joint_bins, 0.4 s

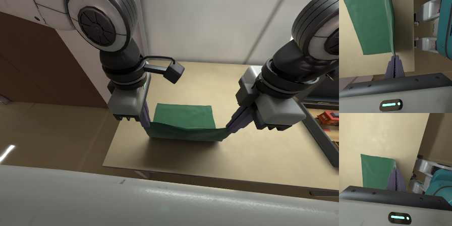R joints 128 46 -111 131 -67 79 -13, 322 -163 966, 3 0 -100, -100 -3 -3, 2. L joints 129 31 -110 127 117 -73 -2, 315 98 966, 3 0 -100, -100 -3 -3, 2. Torso joints 309. Base. Head 6 54. Camera 142 7 1268, 58 6 -81, 10 -100 0

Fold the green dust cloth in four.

125 129 121 151 119 116 148 2 124 125 125 151 118 142 152 0 128 128 128 128 128 128
